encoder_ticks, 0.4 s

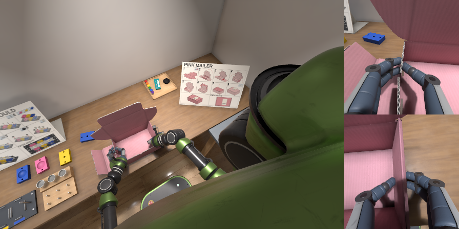R joints -9 -23 106 43 -54 72, 424 -121 42, 53 -2 -85, -4 -100 0, 18, tips 0 -20 144, 12 15 145, -12 15 145. L joints -8 -23 93 83 -35 10, 475 120 58, 90 -2 -43, -4 -100 -3, 0, tips 0 7 144, 12 -7 146, -12 -7 146. Torso joints 726. Base. Camera 85 -35 915, 42 -26 -87, -52 -85 0
1949,1791,3255,2539,1435,2868,18,0,-20,144,12,15,145,-12,15,145,1962,1789,3104,2991,1655,2156,0,0,7,144,12,-7,146,-12,-7,146,726,0,0,2048

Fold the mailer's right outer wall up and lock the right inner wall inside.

1952,1793,3256,2540,1432,2867,1,0,-7,145,12,1,140,-12,4,141,1969,1796,3060,3084,1646,2062,0,0,-17,129,12,14,134,-12,14,135,725,0,0,2048
